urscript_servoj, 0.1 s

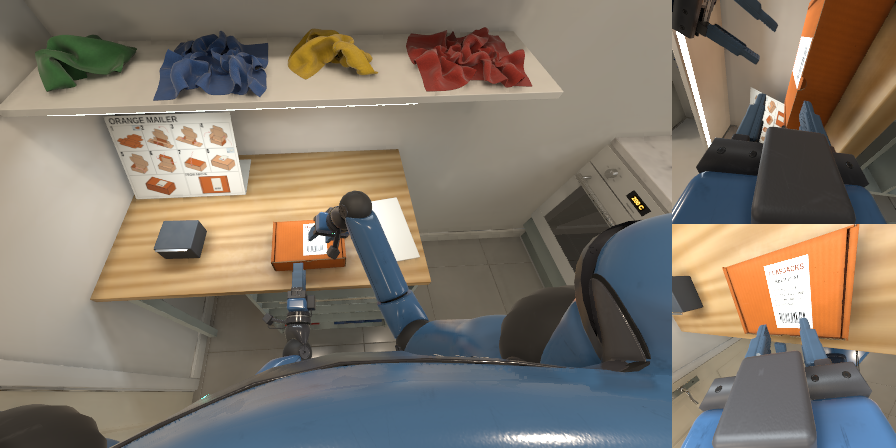R joints -13 4 110 18 -95 26, 493 -48 145, 24 37 -90, -10 -91 -41, 43. L joints -51 -18 84 -117 -48 37, 420 28 90, 99 -17 3, 2 -3 -100, 50. Torso joints 823. Base. Camera 96 -13 854, 51 -11 -85, -21 -98 0
servoj([-0.2263, 0.0783, 1.9143, 0.3190, -1.6508, 0.4613]) # right
rq_move(138) # right
servoj([-0.8946, -0.3225, 1.4621, -2.0372, -0.8389, 0.6503]) # left
rq_move(119) # left
set_torso([0.823])
set_base([0.000, 0.000, 0.0000])

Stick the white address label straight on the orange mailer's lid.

servoj([-0.1629, 0.0460, 2.0250, 0.3173, -1.6548, 0.4660]) # right
rq_move(120) # right
servoj([-0.8274, -0.3809, 1.5500, -2.0422, -0.8476, 0.6545]) # left
rq_move(115) # left
